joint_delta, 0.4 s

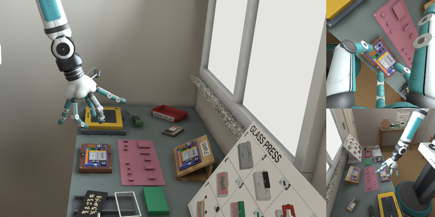R joints -11 26 136 -2 -4 95, 501 90 121, 37 8 -92, 14 -99 -2, 67, tips 0 -41 145, 110 -35 132, 25 34 145, -25 34 145, -110 -35 132. Torso joints 758. Camera 698 -1165 615, 2 94 -33, 100 1 9

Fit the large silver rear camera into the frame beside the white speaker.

R501494508481492519503t500498500i504499496m500500500r500500500l496499496
